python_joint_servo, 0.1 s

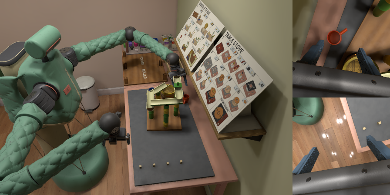R joints 116 86 -99 123 -66 94 129, 544 -450 274, -4 27 -96, 100 4 -3, 110. L joints 94 42 -94 94 -91 64 -21, 901 146 157, 29 -30 -91, -93 -32 -20, 76. Torso joints 506. Camera 769 -1113 1155, -7 75 -66, 100 6 -4
right.servo_j([2.019, 1.496, -1.730, 2.155, -1.151, 1.646, 2.244])
right.gripper.move(0.110)
left.servo_j([1.640, 0.738, -1.637, 1.646, -1.581, 1.114, -0.359])
left.gripper.move(0.076)
torso.move(0.506)

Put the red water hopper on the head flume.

right.servo_j([2.019, 1.497, -1.730, 2.156, -1.151, 1.646, 2.244])
left.servo_j([1.581, 0.700, -1.622, 1.528, -1.482, 1.122, -0.435])
